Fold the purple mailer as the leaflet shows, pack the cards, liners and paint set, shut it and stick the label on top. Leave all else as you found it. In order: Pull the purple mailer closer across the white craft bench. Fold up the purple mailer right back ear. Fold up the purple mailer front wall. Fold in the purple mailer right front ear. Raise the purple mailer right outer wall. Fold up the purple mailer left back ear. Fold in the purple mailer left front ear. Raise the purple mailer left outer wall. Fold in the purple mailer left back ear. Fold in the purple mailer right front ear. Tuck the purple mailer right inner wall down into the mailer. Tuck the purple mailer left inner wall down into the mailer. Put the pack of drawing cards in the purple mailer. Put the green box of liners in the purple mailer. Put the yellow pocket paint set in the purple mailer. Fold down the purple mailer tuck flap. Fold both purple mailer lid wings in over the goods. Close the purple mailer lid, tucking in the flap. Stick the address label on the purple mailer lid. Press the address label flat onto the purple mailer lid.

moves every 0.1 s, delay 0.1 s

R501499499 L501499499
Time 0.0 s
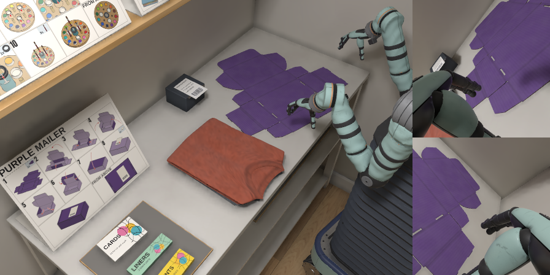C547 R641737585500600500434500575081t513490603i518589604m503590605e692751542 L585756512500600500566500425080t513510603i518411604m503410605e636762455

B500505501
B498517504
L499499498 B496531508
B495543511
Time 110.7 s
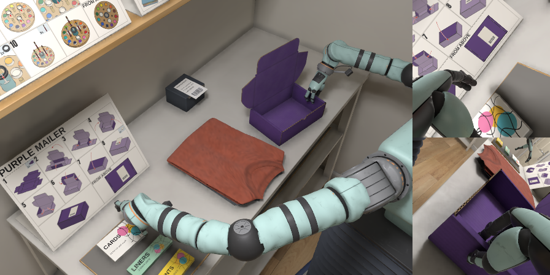C547 R606773557501600500424501435003t512531604i518546605m500546605e685728537 L445770414501600501570500429080t513519598i518401597m504399598e524708365

L491499492499495501500t500495502i500503501m500502501
Lt500505498i500498500m500500501
Lt500499500i500500501
Lt500494503i500503502m500502501
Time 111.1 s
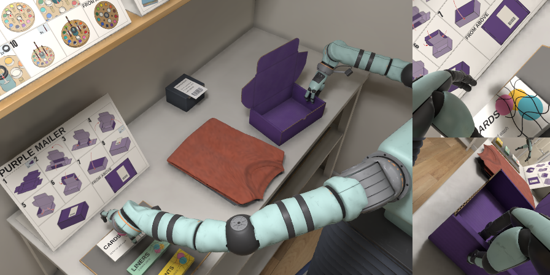C547 R606773557501600500424501435003t512531604i518546605m500546605e685728537 L439770409500600500576500436080t513516599i518401598m503400598e523710369

Lt500503498i500501500m500500501
Lt500505498i500499500m500499500
L503498502m500499500
hold
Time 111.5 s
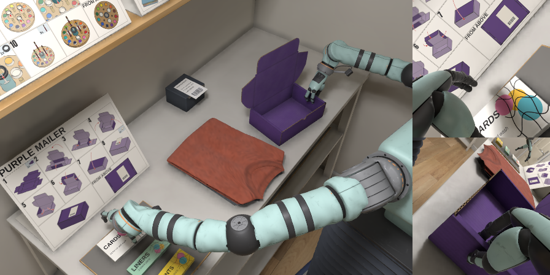C547 R606773557501600500424501435003t512531604i518546605m501546605e685728537 L439770409500600500576500436080t513518599i518402598m503400599e523710369

hold
L502497500
Le500505502
Le502513502
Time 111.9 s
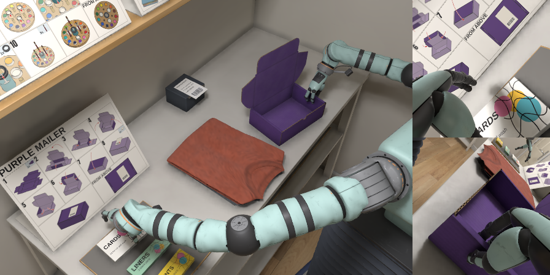C547 R606773557501600500424501435003t512531604i518546605m501546605e685728537 L439770409500600500576500436080t513521598i518400598m503400599e523709368

Le503519504
Le504521505
Le504521507
Le503520510
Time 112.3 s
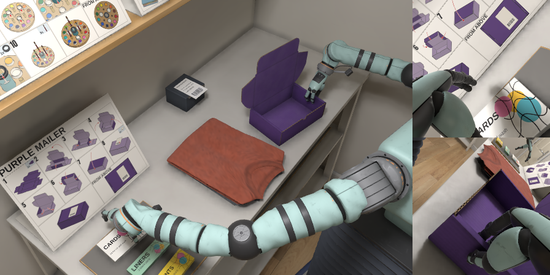C547 R606773557501600500424501435003t512531604i518546605m501546605e685728537 L439770409500600500576500435080t513521598i518400598m503400599e524716369

Le503519513
Le503519515
Le503518518
Le503516520
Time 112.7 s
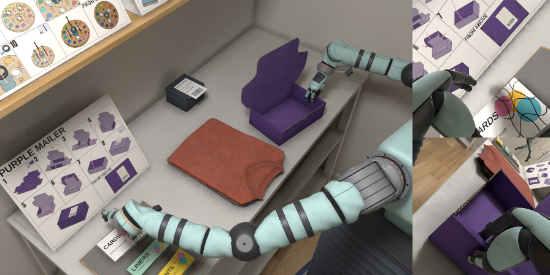C547 R606773557501600500424501435003t512531604i518546605m501546605e685728537 L439770409500600500576500435080t513521598i518400598m503400599e526725373

Le502514522
Le502512524
hold
Rt504537478i499474485m504485492
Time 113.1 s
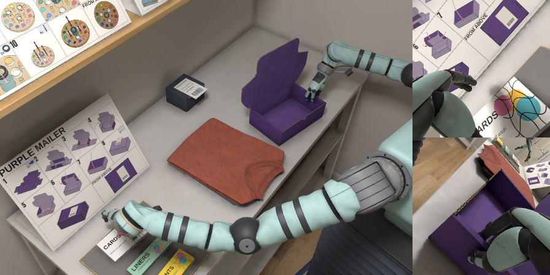C547 R606773557501600500424501435003t512531604i518546605m501546605e685728537 L439770409500600500576500436080t513521598i518400598m503400599e528732382

hold
hold
Rm502487492
L501500500t500498501i500502501m500501500
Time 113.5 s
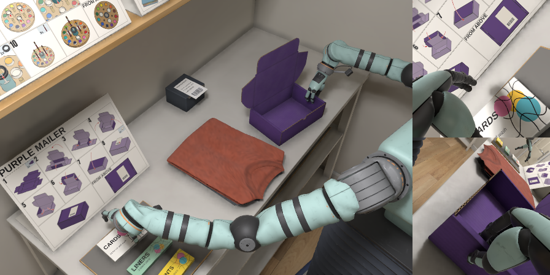C547 R606773557501600500424501435003t511531604i517546605m502546605e685728537 L439770409500600500576500436080t513521598i518400598m503400599e528732383

Rm501489494 L499509499500501500500m500502501
Rm497495498 L497517499t500497502i500504502m500504502
L498518499t500496501i500505502m500501500
Rt505537477m498493497 L500515499t500488504i500510504m500504501
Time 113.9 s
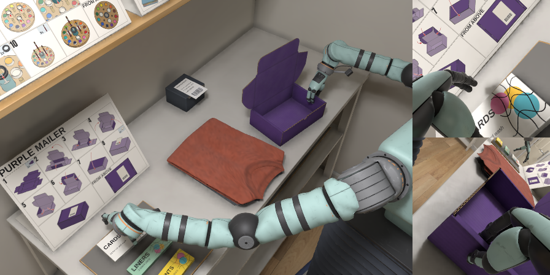C547 R606773557501600500423501436003t512531604i517546605m506547605e685728537 L438775409500600500576499435080t513519598i518402599m503402600e527731384

Rm499490495 L501513499t500497501i500503502m500503502
L501510500
L502505500t500502500i500499500m500499500
Rt506536477m500489494 Lt500487504i500510503m500505501
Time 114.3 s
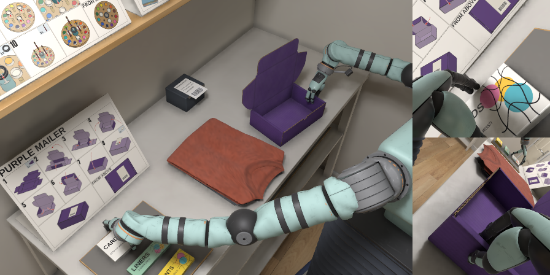C547 R606773557501600500423501436003t511531604i517546605m504547605e685728537 L438782409500600500576500435080t512514601i518407602m503405602e526729386

Lt500501500i500499500m500501501
Lt500498500i500503501m500502501
Lt501487502i500510503m500505502
Lt501468502i499524504m500513502
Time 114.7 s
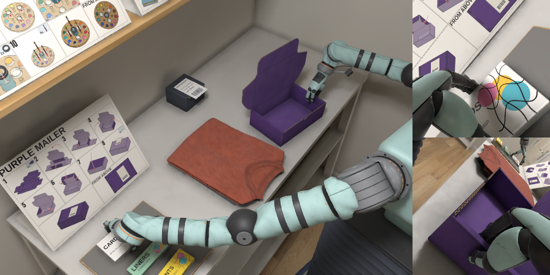C547 R606773557501600500424501436003t511531604i516546605m504547605e685728537 L438783409500600500576500435080t512511602i518409603m503407603e526730386

Lt501462501i499527504m500514502
L502496500t502464500i499527503m500513502
L502486499t502461500i499531503m500515502
L505475502t503460500
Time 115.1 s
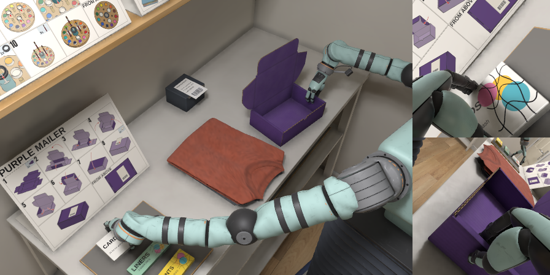C547 R606773557501600500424501436003t511531604i516546605m504547605e685728537 L438782409500600500576500435079t512505604i518413604m503412604e526730386

Rt507536478 L515473513501501500500m500512501e512518497
L527477523t503458500m500511501e517528499
L536483530500501500500t503460500i499528503m500510501
L540487535500502500500t502461501i499527503m500509501
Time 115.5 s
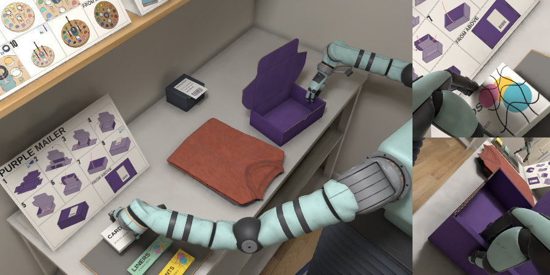C547 R606773557501600500424501436003t511531604i517546605m504547605e685728537 L444773414500600500575500434080t512507604i517414605m503414605e531738384

L540489537
L541490537501502499500t502458500i499530503m501511501
L541490536501503499500
Rt508537477 L541490536e514514515
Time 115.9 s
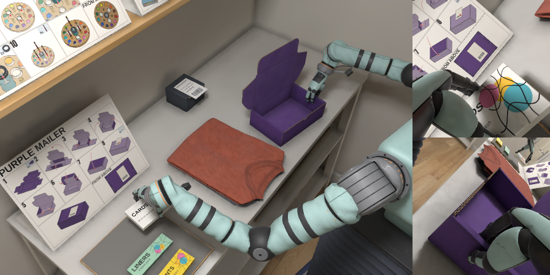C547 R606773557501600500424501435003t511531604i517546605m504547605e685728537 L461768430499600500574501433080t512507604i517413605m503414606e540749385

L540490537500502499500e514513519
L540489537500502499500
L540489537500502499500t502457499m500510500
L540490537500502499500
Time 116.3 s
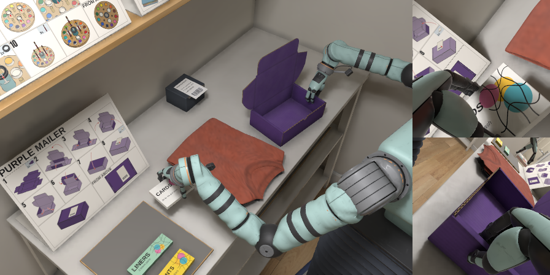C547 R606773557501600500424501435003t512531604i517546605m504547605e685728537 L478764446499600500572500431080t512508604i518413605m504414606e546755391

L541490537501502499500
L541490536501502499500
L540492536500502500500
L540494536500502500500
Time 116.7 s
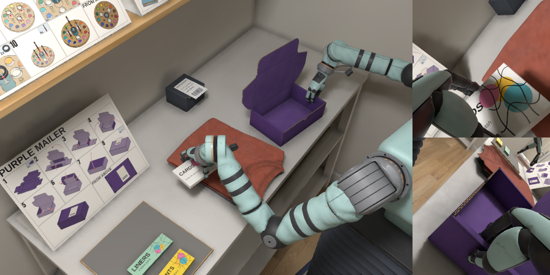C547 R606773557501600500424501435003t512531604i517546605m504547605e685728537 L495761462500600500570500429080t512507604i518413605m503414606e551758400

L541496536500502499500i499531502e518504528
L541497536500502499500e517502525
L540498535500502500500e507499517
L540498535501502500500e498496512
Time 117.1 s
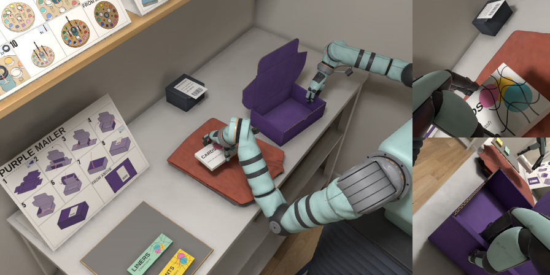C547 R606773557501600500424501435003t512531604i517546605m504547605e685728537 L513760479500600500568500427080t512507604i518414605m503414606e558760411

L540499535e497494513
L540498535e496491516
L541498535500502499500e495489519
L540499534e496488522
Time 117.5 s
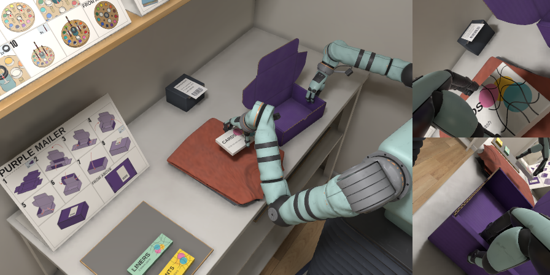C547 R606773557501600500424501435003t512531604i517546605m504547605e685728537 L530760495500600500567500426080t512507604i518414605m503414606e558757418

L540499534501502500500e494484523
L540498535501502500500e493480525
L539499535e496478528
L539499535e496474531
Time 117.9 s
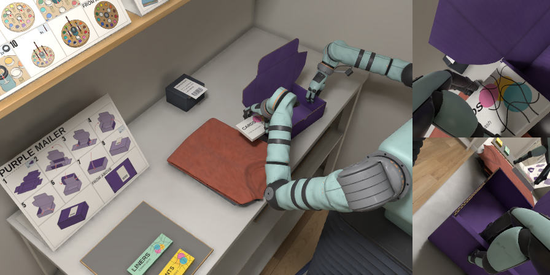C547 R606773557501600500424501435003t512531604i517546605m504547605e685728537 L548760511499600500565501424080t512507604i518414605m503414606e556751428

L539500536501501499500e496469533
L538500536e500466534
L537500536e511468535
L536500534e523475533
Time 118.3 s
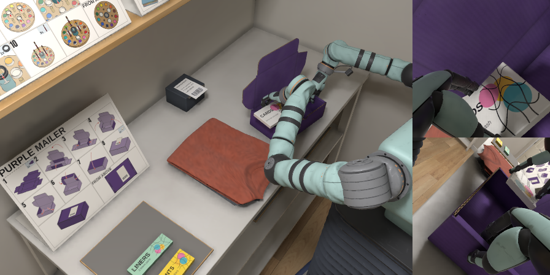C547 R606773557501600500424501435003t512531604i517546605m504547605e685728537 L566761528499600500565500424080t512507604i518414605m503414606e556738442

L532499530e527481528
L525499523e523485521
L512499511
L503498502t503458499i499531502
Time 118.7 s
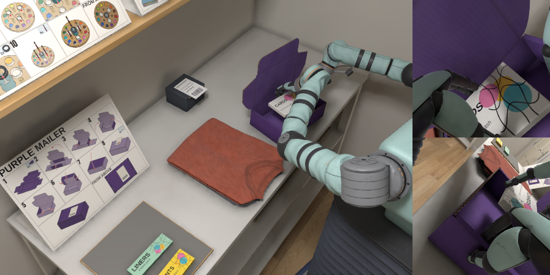C547 R606773557501600500424500435003t512531604i517546605m504547605e685728537 L579762542499600500565500424080t512507604i518414605m503414606e566729455

hold
hold
hold
hold
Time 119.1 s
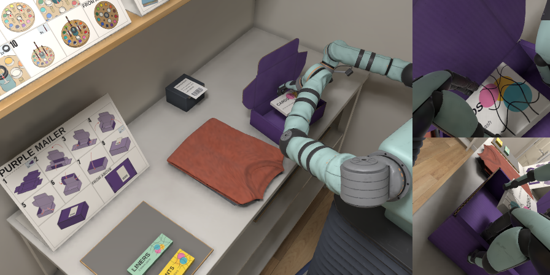C547 R606773557501600500424501435003t512531604i517546605m504547605e685728537 L580762543500600501564500424080t513507604i518414605m503414606e567729455

Rt509537477i500475486 L499498497
L498498497
hold
hold
L500498498
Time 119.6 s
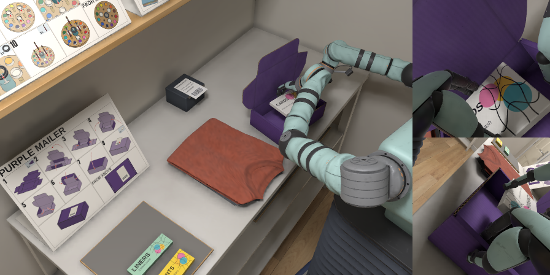C547 R606773557501600500424501435003t512531604i517546606m504547605e685728537 L580762542500600501564500424080t513507604i518414605m503414606e567729455

hold
L500503498
L500512498
L500521499
L500529499
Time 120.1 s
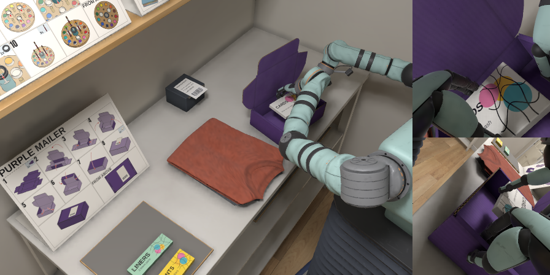C547 R606773557501600500424501435003t512531604i517546605m504547605e685728537 L580766542500600500565500424080t513507604i518414605m503414606e567730454

L500530498500500500500
L500526498
L500520498e503501501
L500514498e500498502
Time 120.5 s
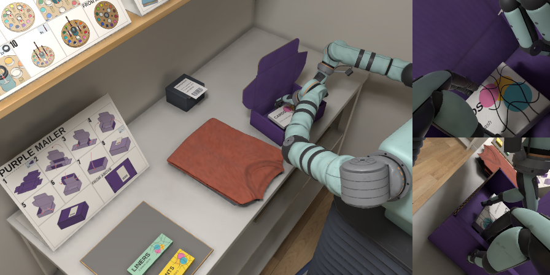C547 R606773557501600500424501435003t512531604i517546606m504547605e685728537 L580779542500600500565500424080t513507604i518414605m503414606e569733453

L500508498t501476503i499518503m500505500e500498502
L500503498t500498500i500502500m500501500
Lt500501500i500499500m500499500
Lt500501500i500499500m500498500
